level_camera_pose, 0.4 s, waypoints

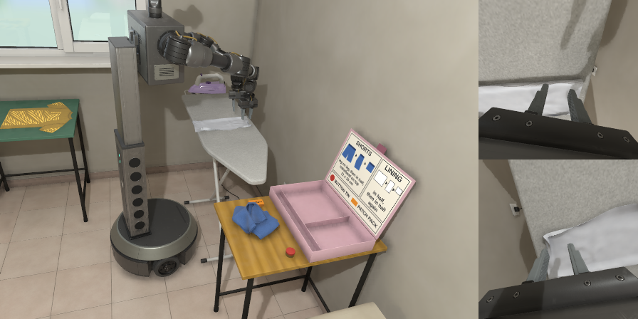R 127 910 1959, -1 100 3, -92 0 -38, 37. L 74 909 2064, 10 98 -18, 99 -8 10, 38. Base. Camera 1049, 5 53 85, 100 -9 0
R532728740499600503408500462037 L518727766510598482599492510038 B500500500

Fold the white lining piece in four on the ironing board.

R531732744500600500405500470034 L527732765507597477595500530035
